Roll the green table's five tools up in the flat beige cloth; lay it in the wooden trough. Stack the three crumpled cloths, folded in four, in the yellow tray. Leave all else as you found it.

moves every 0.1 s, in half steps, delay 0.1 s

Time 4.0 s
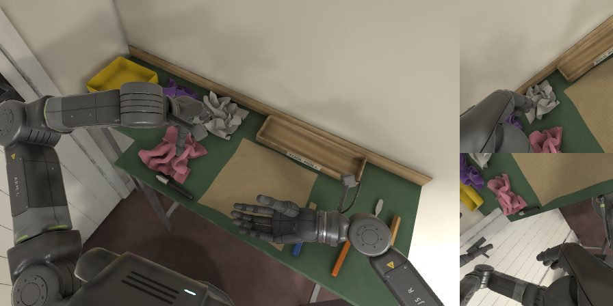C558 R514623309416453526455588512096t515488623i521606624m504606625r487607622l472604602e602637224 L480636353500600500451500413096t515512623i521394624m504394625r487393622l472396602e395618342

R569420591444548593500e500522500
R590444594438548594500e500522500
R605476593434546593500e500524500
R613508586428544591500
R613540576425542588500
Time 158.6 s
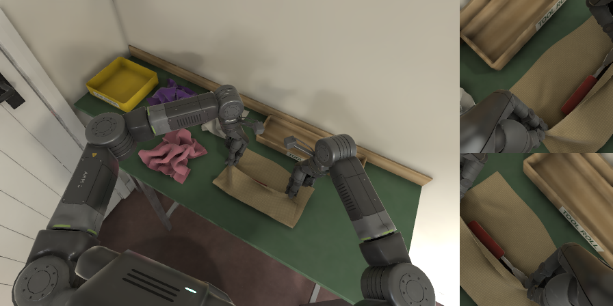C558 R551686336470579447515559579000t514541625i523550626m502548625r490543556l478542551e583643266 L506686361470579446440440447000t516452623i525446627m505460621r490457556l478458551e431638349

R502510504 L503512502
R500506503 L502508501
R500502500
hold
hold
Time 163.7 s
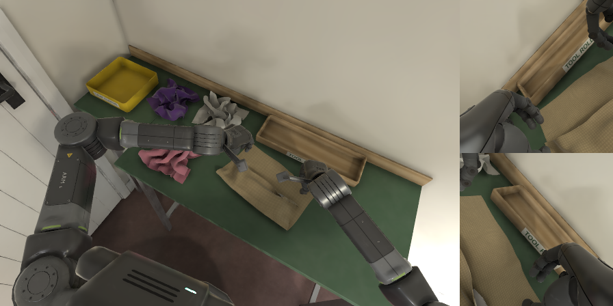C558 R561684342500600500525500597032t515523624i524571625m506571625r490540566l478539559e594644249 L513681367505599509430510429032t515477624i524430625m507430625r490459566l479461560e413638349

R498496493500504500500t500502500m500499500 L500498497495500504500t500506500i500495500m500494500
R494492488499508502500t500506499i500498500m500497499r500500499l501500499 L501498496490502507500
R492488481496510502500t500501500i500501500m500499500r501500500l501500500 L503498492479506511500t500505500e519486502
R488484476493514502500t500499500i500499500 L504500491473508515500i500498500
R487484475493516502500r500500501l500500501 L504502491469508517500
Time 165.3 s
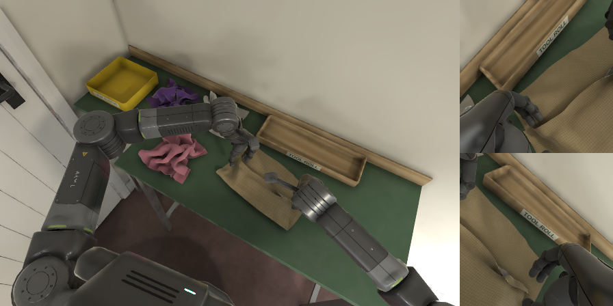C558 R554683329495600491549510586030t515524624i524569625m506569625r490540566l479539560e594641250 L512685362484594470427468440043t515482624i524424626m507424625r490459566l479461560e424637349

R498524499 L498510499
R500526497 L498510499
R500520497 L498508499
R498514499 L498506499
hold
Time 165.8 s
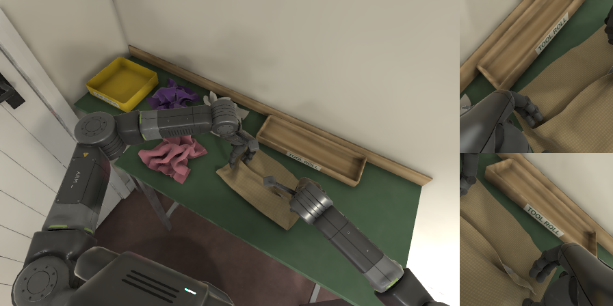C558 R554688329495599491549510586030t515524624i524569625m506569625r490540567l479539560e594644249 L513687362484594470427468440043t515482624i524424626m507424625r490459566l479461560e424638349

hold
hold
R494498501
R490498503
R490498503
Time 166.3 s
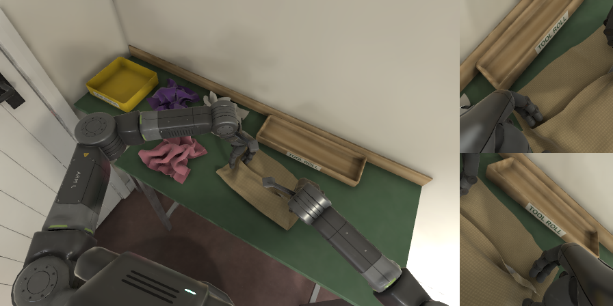C558 R553689329495599491549510587030t515524624i524569625m506569625r490540567l479539560e594644250 L512688362484594470427468440043t515482624i524424626m507424625r490459566l479461560e424638349

hold
L500498497
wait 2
Rt500505500i500496500m500495500 Lt500495500i500505500m500505500
hold
Rm500495500 Li500505500m500505500
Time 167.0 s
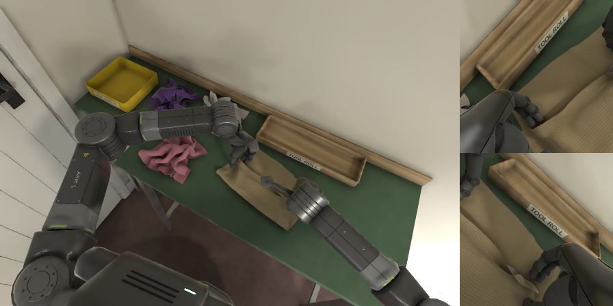C558 R552689329495599491549510587024t515528624i524567625m506566625r490540566l479539560e593644251 L512688362484594470427468440037t515479624i524428626m507427625r490459566l479461560e424638349

Rt500504500i500496500m500495500 Lt500496500i500506500m500505500
Rt500503500m500495500 Lt500497500i500505500m500505500
Rt500503500i500496500m500495500 Lt500497500i500506500m500505500
Rt500504500i500496500m500495500 Lt500497500i500506500m500505500
Rt500504500i500496500m500495500 Lt500496500i500506500m500505500
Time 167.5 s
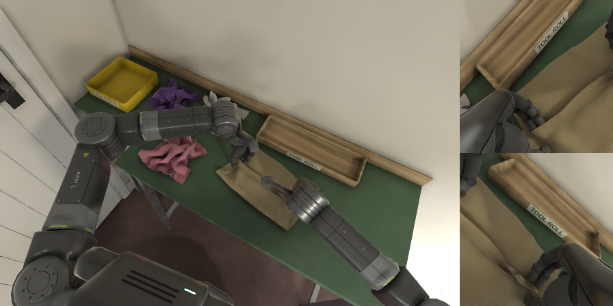C558 R552689329495599491549510587014t515532624i524562625m506560625r490540567l479539560e593644251 L512688362484594470427468440026t515475624i524435626m507434625r490459566l479461560e424638349

Rt500504500i500496500m500495500 Lt500496500i500506500m500505500
Rt500504500i500496500m500494500 Lt500496500i500506500m500505500
Rt500504500i500496500m500494500 Lt500496500i500506500m500505500
Rt500504500i500496500m500494499 Lt500496500i500506500m500505500
Rt500504500i500496500m500494499 Lt500496500i500506500m500505500
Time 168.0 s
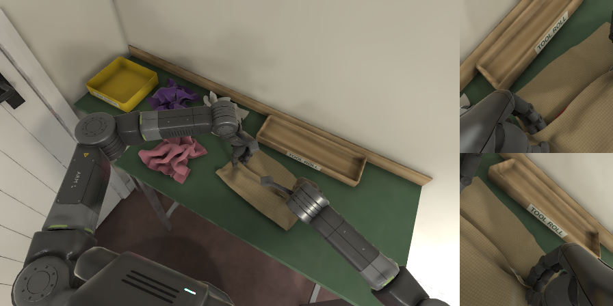C558 R552689329495599491549510586000t515538624i524556625m506550626r490540566l479539560e593644251 L512688362484594470427468440011t515469624i524445626m507442625r490459566l479461560e424638349

Rt500504500i500495500m500496500 Lt500496500i500506499m500505500
Rt500505500i500495500 Lt500496500i500507499m500505500
Rt500507499i500495499 Lt500495500m500505500
Rt500508499i500495499 Lt500495500m500506500
Rt500505498i499498499m499496498 Lt500495500m500506500
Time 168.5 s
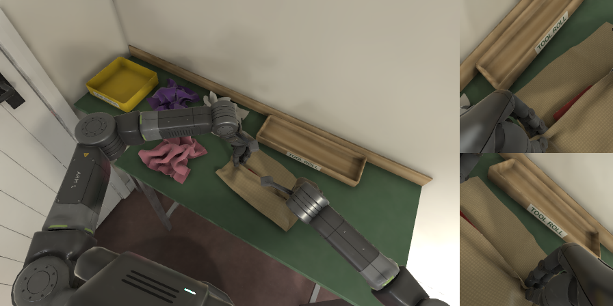C558 R552689329495599491549510586000t515539626i524551626m507549627r490540567l479539560e593644251 L512688362484594470427468440000t515464624i524452625m507449626r490459566l479461560e424638349

Rt500509497i498496499m499494497r500500498l500500499 Lt500494500
Rt501514495i497494498m499492496r500500497l501500497 Lt500493499
Rt501516494m499492495 Lt500492499
Ri498493497r500500497 Lt500492497i498502499m499505497
Rr500500497l501500497 Lt501488496i498504499m498507496r500500498l500500498
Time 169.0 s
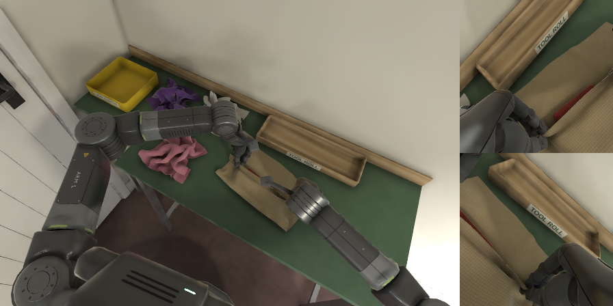C558 R552689329495599491549510586000t515539625i524550626m507549627r490540564l479539557e593644251 L512688362484594470427468440000t515462626i525451625m507451627r490459566l479461560e424638349

Lt501484494i497506498m498508495r500500497
Rr500500497 Ll501500497
Rt501515495r500500497l500500498 Lr500500497
Rl500500498 Lm499508496r500500497l501499498
Rr500501497 Ll500500498
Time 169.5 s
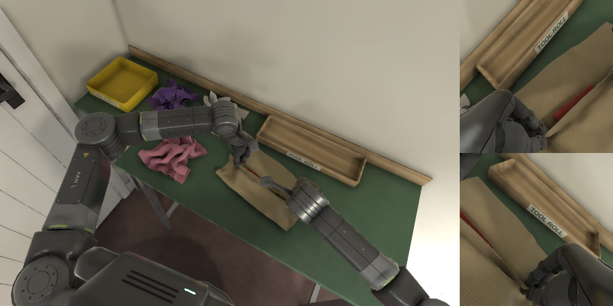C558 R552689329495599491549510586000t515540625i524550626m507549626r490540559l479539553e593644251 L512688362484594470427468440000t514462625i523452625m506451626r490459562l479460556e424638349

Rl500501498 Lr500500497l500500498
Ll500500498
R498492496r499501499 L497494498501500498500r500499497l500499498
R496488495l500501499 L495488496504500498500l500499498
R493480492r500501499 L493480492508500496500r500499498l500499498
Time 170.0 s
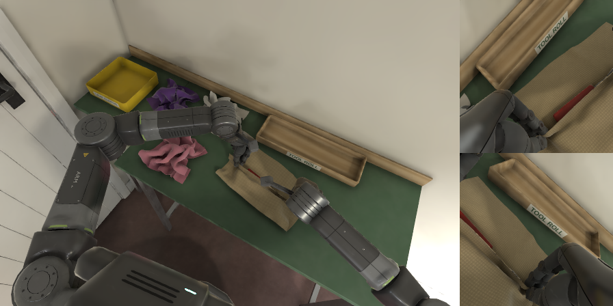C558 R552688329495599491549510587000t515540625i524550626m507549626r490541557l479541551e593644250 L512687362484594471427469439000t514462625i523452625m506451626r490459558l479460553e423638349

R492476491r500502499 L493476490509500494500
R493474490l500501500 L492476491509500494500r499499499l500499499
R494476491e502482501 L492478494508500496500r499499499l500499499
R495482494 L495482494505500496500e490488500
R496486495 L496488495504500498500r500499499
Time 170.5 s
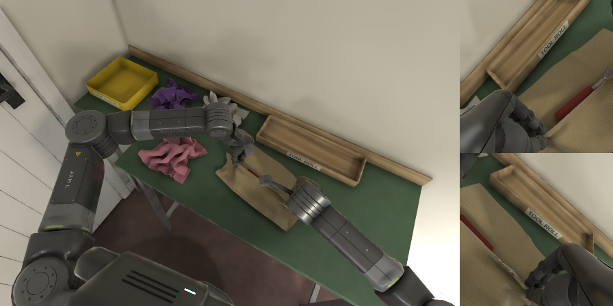C558 R550683327495600491549510586000t515540625i524550626m507549626r490543556l478542551e593640250 L511682361488597478426476437000t514462625i523452625m506451626r490458556l478458551e419636349

hold
hold
L498498499
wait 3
R493492492 L493492492
R487486485500498500500 L487488485501500498500
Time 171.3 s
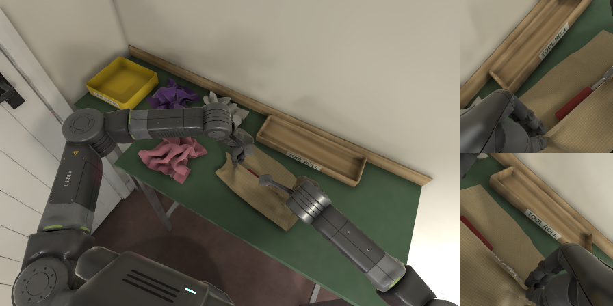C558 R550682327495599491549510586000t515540625i524550626m507549626r490543556l478542551e593640250 L511682360488597479426477437000t514462625i523452625m506451626r490457556l478458551e419634349

R478478476 L478482476
R473476469499496502500 L471480468504500498500
R470478467499496502500 L468482466
R468484466499494502500 L468486463503498500500
R468490466499494502500 L466490462
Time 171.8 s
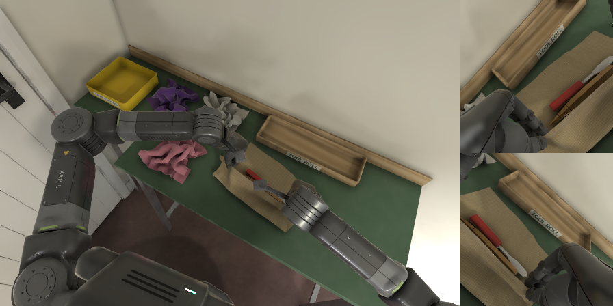C558 R544677320495599491547511588000t515540625i524550626m507549626r490543556l478542551e594638250 L504678354489598481426480436000t514462625i523452625m506451626r490457556l478458551e411633348

R470496467498494503500 L468494460501498498500
R471502468498496503500 L468500460503498500500
R471508468499496504500 L468506460503496500500
R474512468499494504500 L468510460e472496494
R476516469499492504500 L470514460500496500500
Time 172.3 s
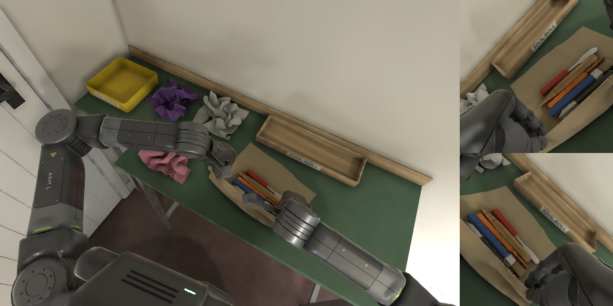C558 R537678312492599489542513590000t515540625i524550626m507549626r490543556l478542551e594639249 L496678344491598483427482434000t514462625i523452625m506451626r490457556l478458551e404633347

R480518470500492503500 L472516461502496501500
R482518471502494504500 L472518461502496501500
R483520472502494504500 L473518459500494500500
R485518473502494504500e507508485 L474516458499494502500
R488518476500494503500 L478514460
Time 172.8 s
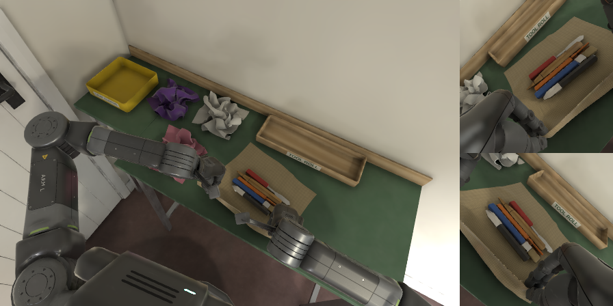C558 R532683305490599490536513592000t515540625i524550626m507549626r490543556l478542551e595643246 L489683334491598483430482431000t514462625i523452625m506451626r490457556l478458551e399634346

R492516481502496501500 L480512464502496501500
R494512485502496501500 L485508471
R496506489 L489504479
R498502493 L496502489499500502500
L498500496
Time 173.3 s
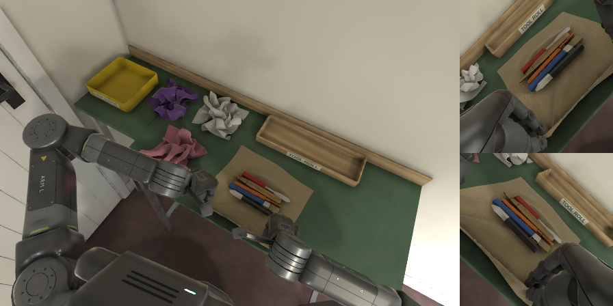C558 R530686302489599490533513593000t515540625i524550626m507549626r490543556l478542551e596644244 L485685327491598484432482429000t514462625i523452625m506451626r490457556l478458551e398635346

hold
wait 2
Rt501514495i498495498m499493496
Rt501505498i499502500m499501498r500499502l500499501
Rt500493499i500512501m500512499r500498506l501498505
Rt500487500i500515501m499518500
